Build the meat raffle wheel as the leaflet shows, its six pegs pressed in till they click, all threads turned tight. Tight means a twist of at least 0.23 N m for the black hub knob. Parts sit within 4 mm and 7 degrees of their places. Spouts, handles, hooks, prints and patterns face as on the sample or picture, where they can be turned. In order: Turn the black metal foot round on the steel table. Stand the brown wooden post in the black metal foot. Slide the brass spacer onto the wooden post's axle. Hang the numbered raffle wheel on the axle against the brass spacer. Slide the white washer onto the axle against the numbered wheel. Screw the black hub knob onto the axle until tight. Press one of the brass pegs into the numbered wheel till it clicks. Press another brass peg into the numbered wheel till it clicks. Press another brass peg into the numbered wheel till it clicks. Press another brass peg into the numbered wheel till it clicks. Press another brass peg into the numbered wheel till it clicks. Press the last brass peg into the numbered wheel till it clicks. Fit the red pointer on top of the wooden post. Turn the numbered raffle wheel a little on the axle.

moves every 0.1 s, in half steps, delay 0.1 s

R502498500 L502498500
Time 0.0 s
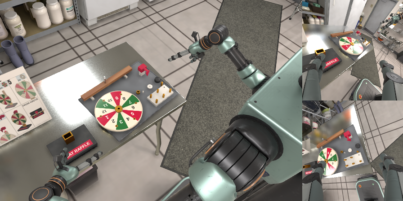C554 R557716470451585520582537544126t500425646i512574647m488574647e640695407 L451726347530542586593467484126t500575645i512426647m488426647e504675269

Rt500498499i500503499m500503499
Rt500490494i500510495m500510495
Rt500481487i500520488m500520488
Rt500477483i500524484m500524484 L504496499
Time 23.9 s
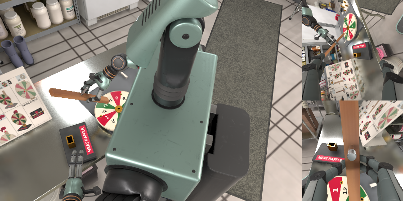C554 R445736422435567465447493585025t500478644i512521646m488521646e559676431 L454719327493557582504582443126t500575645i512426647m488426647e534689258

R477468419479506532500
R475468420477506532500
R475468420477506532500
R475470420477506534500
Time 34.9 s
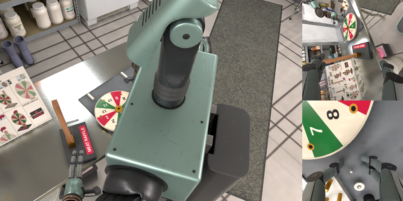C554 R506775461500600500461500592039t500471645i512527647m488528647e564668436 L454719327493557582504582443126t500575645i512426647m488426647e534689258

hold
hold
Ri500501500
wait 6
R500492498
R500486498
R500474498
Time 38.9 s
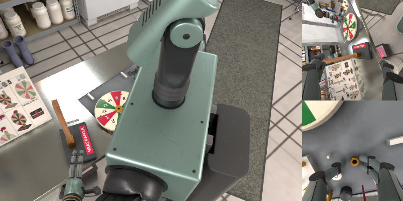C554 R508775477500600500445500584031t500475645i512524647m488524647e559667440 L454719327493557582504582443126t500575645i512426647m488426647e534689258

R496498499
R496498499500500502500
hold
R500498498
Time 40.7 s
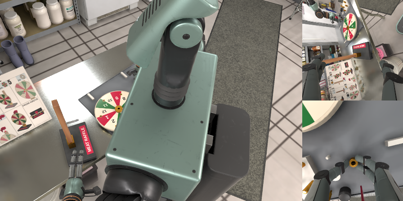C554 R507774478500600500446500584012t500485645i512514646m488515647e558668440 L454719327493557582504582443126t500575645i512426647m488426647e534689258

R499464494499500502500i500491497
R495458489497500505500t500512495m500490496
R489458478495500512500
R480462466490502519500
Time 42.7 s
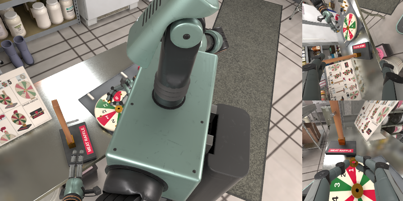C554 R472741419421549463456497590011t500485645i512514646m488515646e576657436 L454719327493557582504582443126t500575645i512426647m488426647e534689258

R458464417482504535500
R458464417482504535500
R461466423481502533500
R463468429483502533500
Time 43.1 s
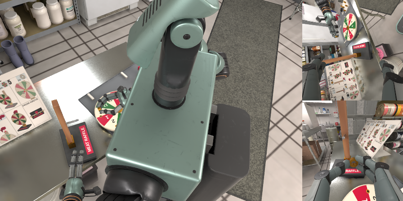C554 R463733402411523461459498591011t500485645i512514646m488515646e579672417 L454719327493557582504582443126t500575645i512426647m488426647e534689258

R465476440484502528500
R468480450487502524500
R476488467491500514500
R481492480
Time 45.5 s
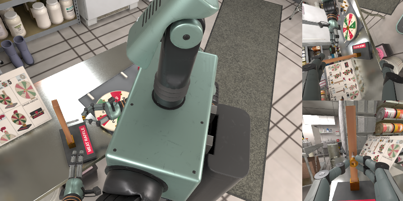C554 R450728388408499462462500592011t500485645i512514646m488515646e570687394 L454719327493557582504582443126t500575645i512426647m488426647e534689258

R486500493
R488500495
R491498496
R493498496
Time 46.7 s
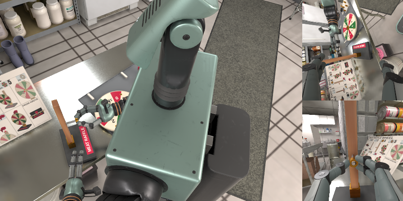C554 R443728385408499462462500592011t500485645i512514646m488515646e565690390 L454719327493557582504582443126t500575645i512426647m488426647e534689258

R495500497
R498500499
hold
hold
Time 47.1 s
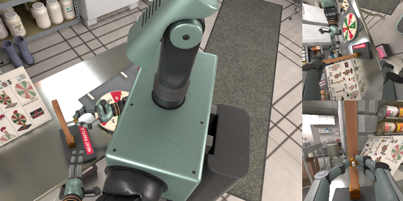C554 R442728384408499462462500592011t500485645i512514646m488515646e564691389 L454719327493557582504582443126t500575645i512426647m488426647e534689258

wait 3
R500500500
hold
hold
R498500500
R496500499
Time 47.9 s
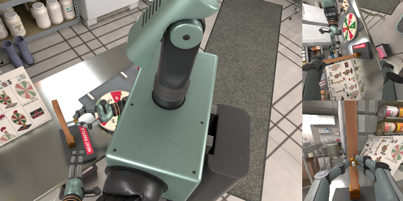C554 R442728384408499462462500592011t500485645i512514646m488514646e563691389 L454719327493557582504582443126t500575645i512426647m488426647e534689258

R491500496
R486500493
R482498492
R479498491
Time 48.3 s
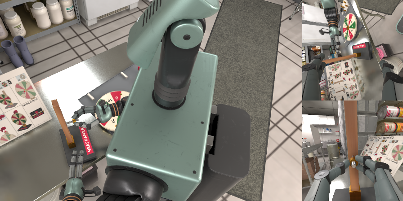C554 R440728384408499462462500592011t500485645i512514646m488514646e562692388 L454719327493557582504582443126t500575645i512426647m488426647e534689258

R479500491
R484500492
R488500495
R491500496
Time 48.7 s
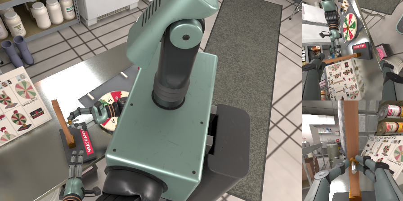C554 R436728382408499462462500592011t500485645i512514646m488514646e559693386 L454719327493557582504582443126t500575645i512426647m488426647e534689258

R493498497
hold
R498500499
hold
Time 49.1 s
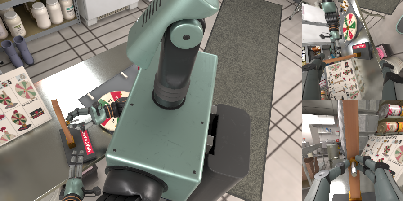C554 R435728381408499462462500592011t500485645i512514646m488514646e558694385 L454719327493557582504582443126t500575645i512426647m488426647e534689258

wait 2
Rt500508497i500494498m500494498
Rt500494503i500508503m500510504
Rt500469507i500535506m500530506
Rt500449503i500549503m500544503
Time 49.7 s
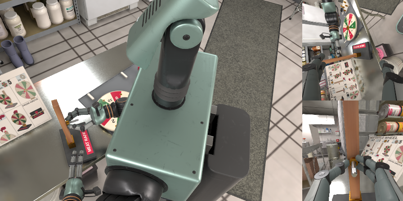C554 R435728381408499462462500592014t500484646i512515647m488516647e558694385 L454719327493557582504582443126t500575645i512426647m488426647e534689258

R500498500t500453499i500547498m500547498
Rt500469494i500530494m500532495
Rt500484495i500516495m500519495
Rt500491497
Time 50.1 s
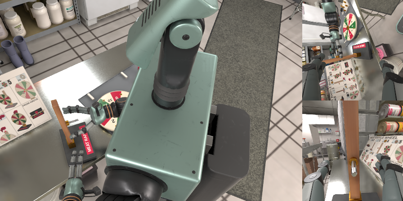C554 R435728381408499462462500592120t500431648i512569648m488568649e558694385 L454719327493557582504582443126t500575645i512426647m488426647e534689258

hold
R502498500t500502500i500498500m500498500
R511498504t500512500i500488500m500489500
R523498509m500489500
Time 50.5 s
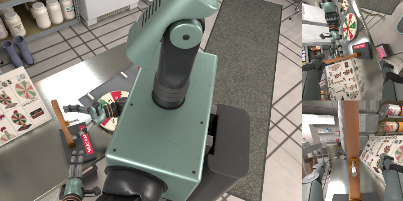C554 R435728381408499462462500592126t500425646i512573647m488572647e558694385 L454719327493557582504582443126t500575645i512426647m488426647e534689258

R541500519501500498500t500510499i500490499m500490499
R555502526503498493500t500507499i500490499m500490499
R562508535505498486500t500506500i500489500m500489500
R554512537508498482500t500506500i500488500m500488500
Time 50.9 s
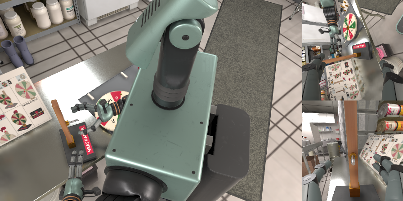C554 R444728385408503461461500592098t500440646i512556646m488556647e564691390 L454719327493557582504582443126t500575645i512426647m488426647e534689258

R544518537512498474500t500506500i500488498m500488498
R533520535513496468500t500507500i500488494m500488494
R530524540515498466500t500508500i500487488m500487488
R531528544515498466500t500509499i500489486m500489486
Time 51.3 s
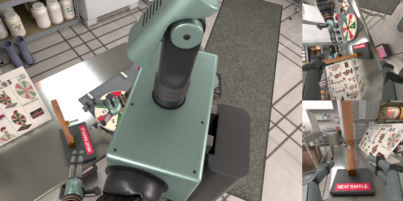C554 R452732392411521460459500591079t500447646i512543644m488543644e573683402 L454719327493557582504582443126t500575645i512426647m488426647e534689258

R534532548516498465500t500509495i500496493m500496493
R536534549516498465500t500509491i500498495m500498495
R539534550515500468500t500510488
R541536550515500468500t500506492
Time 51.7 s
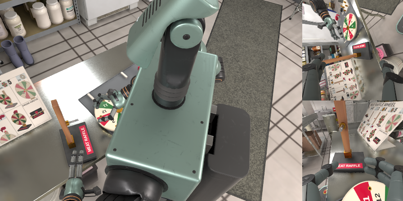C554 R460740403421549463458501591055t500460639i512532632m488533632e576676415 L454719327493557582504582443126t500575645i512426647m488426647e534689258

R540536548515502468500t500503495
R538534547515502466500t500502496
R537534545515502466500t500502500i500499500m500499500
R532530540516500465500t500503502i500497499m500497499
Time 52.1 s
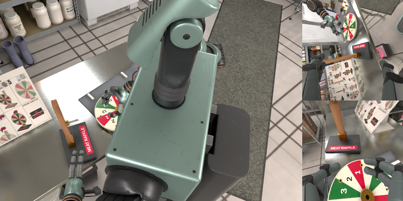C554 R468748413435569469458501591049t500465631i512532631m488532631e575668426 L454719327493557582504582443126t500575645i512426647m488426647e534689258

R529528534516502465500t500501499i500501500m500501500
R524524531516502465500t500501497i500501500m500501500
R523522527516502463500t500500497
R518518525518500465500
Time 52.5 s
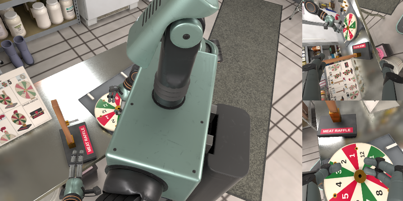C554 R475754421453585478459501591047t500467630i512532630m488532631e573667430 L454719327493557582504582443126t500575645i512426647m488426647e534689258

R515516521518502463500
R512516518518502463500
R511514514518500463500
R509514512516500465500
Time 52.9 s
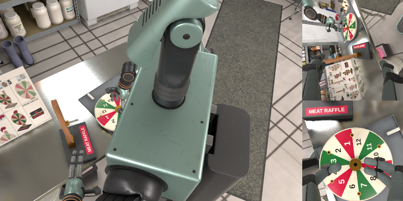C554 R478759426477597489461501592047t500467630i512532630m488532631e568675426 L454719327493557582504582443126t500575645i512426647m488426647e534689258

R509520510514500470500
R506528507512500474500
R505536503510500481500
R502542500505500488500
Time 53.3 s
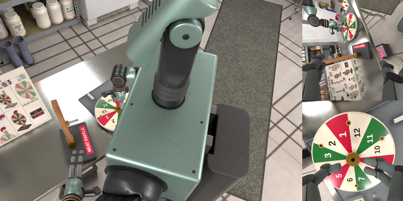C554 R480763428495600497461500592047t500467630i512532630m488532631e559685417 L454719327493557582504582443126t500575645i512426647m488426647e534689258

R502538500
R502532500
R502520500
R500512498
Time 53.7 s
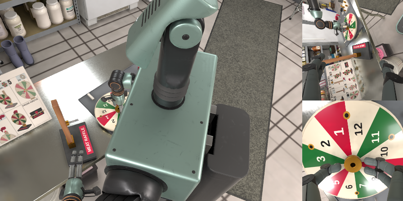C554 R481771428500600500461500592047t500467630i512532630m488532631e555690411 L454719327493557582504582443126t500575645i512426647m488426647e534689258

hold
hold
hold
Rt500502500i500497501m500497501
R500502500t500504500i500495501m500495501
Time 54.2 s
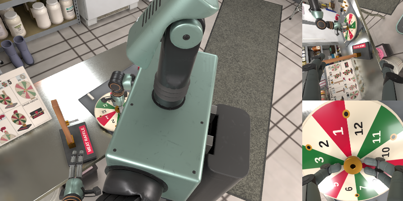C554 R480772428500600500460500592047t500467630i512531630m488532630e554690410 L454719327493557582504582443126t500575645i512426647m488426647e534689258

Ri500495500m500495500
Rt500506500i500495500m500495500
R503502497500502500500t500501500i500495500m500495500
Ri500495500m500495500
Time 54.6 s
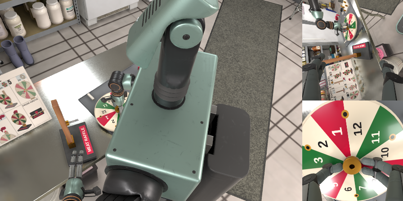C554 R480772428500600500461500592037t500472630i512526630m488526630e554690410 L454719327493557582504582443126t500575645i512426647m488426647e534689258

R502502500i500495500m500495500
Rt500499500i500500501m500499500
R500500500t500505498i500498499m500498499
R501496498t500510497i500495498m500495498
R501488498t500514494i500491496m500491496
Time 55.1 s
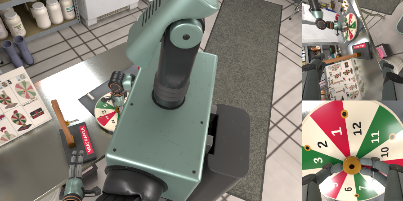C554 R480772428500600500461500592033t500472629i512523630m488523630e554690410 L454719327493557582504582443126t500575645i512426647m488426647e534689258

R500478498t500512495
R498464499t500513495i500488496m500488496
R499456496496502501500
R496450491491508504500i500488495
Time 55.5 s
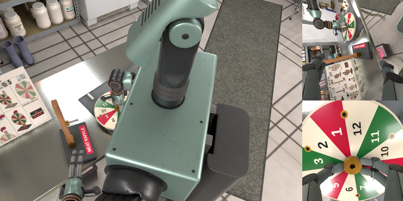C554 R480768428500600500461500592031t500474629i512523631m488523631e555689411 L454719327493557582504582443126t500575645i512426647m488426647e534689258

R493452487483512506500
R488460482477518507500
R485468481473520508500
R484474477470522511500
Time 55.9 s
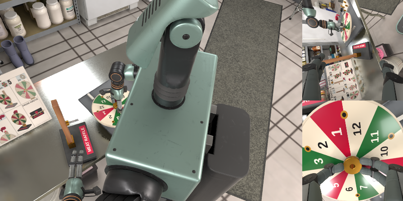C554 R478760425495599488470510595031t500474629i512522631m488523631e557685419 L454719327493557582504582443126t500575645i512426647m488426647e534689258

R484476477470524511500
R484476475470524511500
R484474475470524511500
R486474475470522511500
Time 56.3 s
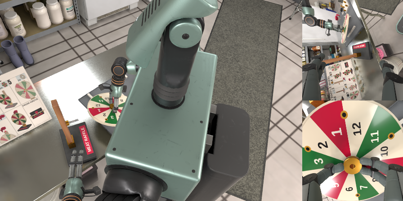C554 R475756421485595471483526595031t500474629i512523631m488523631e559679427 L454719327493557582504582443126t500575645i512426647m488426647e534689258

R486474477470522511500
R486476477472522511500
R484476477470524511500
R486476475469524509500
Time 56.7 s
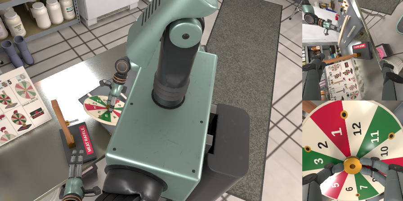C554 R470751415470584454496547588031t500474629i512523631m488523631e561675431 L454719327493557582504582443126t500575645i512426647m488426647e534689258

R486476475469524509500
R486476475472522511500
R486476475470522511500
R486476475470522511500
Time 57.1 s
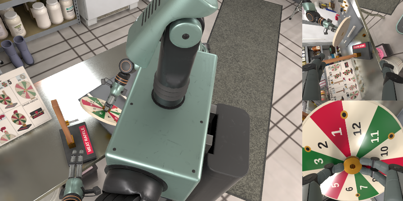C554 R467746410456570444506565576031t500474629i512523631m488523631e564673432 L454719327493557582504582443126t500575645i512426647m488426647e534689258

R485476473470524511500
R485476473472524511500
R485476473472524511500
R485478473470522511500
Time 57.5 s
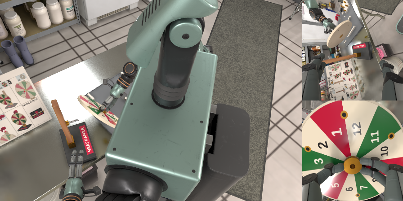C554 R463741405441554439511580559031t500474629i512523631m488523631e567673429 L454719327493557582504582443126t500575645i512426647m488426647e534689258

R485478473470522511500
R485476473470522511500
R485476473471522509500
R485478473471522509500
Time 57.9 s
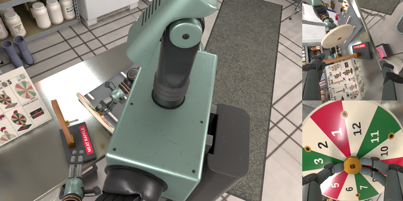C554 R460738401430538440512590542031t500474629i512523631m488523631e569677422 L454719327493557582504582443126t500575645i512426647m488426647e534689258

R485476473470524511500
R485476473470524511500
R485478473470522511500t500512495m500488494
R483478471472522511500
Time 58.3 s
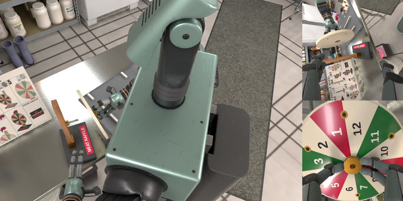C554 R456732395417518448510598517031t500474629i512523631m488523631e571681412 L454719327493557582504582443126t500575645i512426647m488426647e534689258

R483478471472522511500
R483480473477518507500
R482484477481514507500
R482488484489510505500
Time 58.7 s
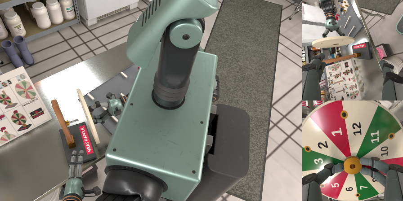C554 R453729391410505457505600499031t500474629i512523631m488523631e571685400 L454719327493557582504582443126t500575645i512426647m488426647e534689258

R485492489495504503500
R488496493
R490498494
R493498496
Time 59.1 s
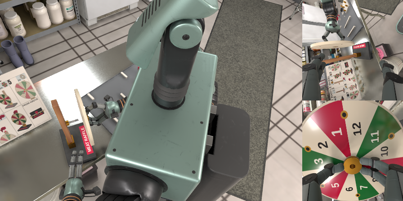C554 R449728388408500461503600494031t500474629i512523631m488523631e569687395 L454719327493557582504582443126t500575645i512426647m488426647e534689258

R495496497
R497496497
hold
hold
